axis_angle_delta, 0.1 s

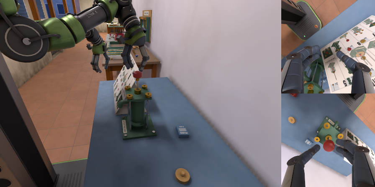R 473 -5 1064, 0 0 -100, -66 75 0, 41, tips 0 -30 146, 12 28 146, -12 28 147. L 322 247 977, 0 0 -100, 66 75 0, 44, tips 0 31 145, 12 -30 147, -12 -30 146. Base. Camera 378 -580 1259, 18 86 -49, 98 -20 1

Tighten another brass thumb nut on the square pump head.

right position: 4.8 4.7 -3.1; rotation: 0.07 0.01 -1.00 6.0; gripper: 4.1; thumb: 0.0 0.0 0.0; index: 0.0 0.0 0.0; middle: 0.0 0.0 0.0
left position: -0.2 0.4 -0.1; rotation: 0.77 0.06 0.63 0.4; gripper: 4.4; thumb: 0.0 -0.1 0.0; index: 0.0 0.0 0.0; middle: 0.0 0.0 0.0
base: 0.0 0.0 0.0
